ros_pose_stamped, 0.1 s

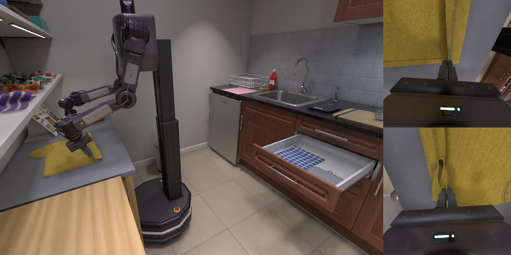R 438 -203 854, -15 -2 -99, 98 14 -15, 4. L 384 105 828, -33 -4 -94, -93 -13 34, 2. Base. Camera 273 1154 1356, -41 -82 -39, -89 45 -2
right_pose: {position: {x: 0.4377, y: -0.2029, z: 0.8545}, orientation: {x: -0.654, y: -0.753, z: 0.057, w: 0.049}}
right_gripper: {position: 0.0037}
left_pose: {position: {x: 0.3837, y: 0.1048, z: 0.8283}, orientation: {x: 0.744, y: -0.646, z: -0.112, w: 0.128}}
left_gripper: {position: 0.0022}
base: {forward: 0.0000, left: 0.0000, turn_left: 0.000}

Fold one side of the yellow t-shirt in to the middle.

right_pose: {position: {x: 0.4605, y: -0.2005, z: 0.8513}, orientation: {x: -0.654, y: -0.752, z: 0.061, w: 0.052}}
right_gripper: {position: 0.0019}
left_pose: {position: {x: 0.3932, y: 0.1060, z: 0.8271}, orientation: {x: 0.741, y: -0.644, z: -0.124, w: 0.144}}
left_gripper: {position: 0.0005}
base: {forward: 0.0001, left: 0.0000, turn_left: 0.000}
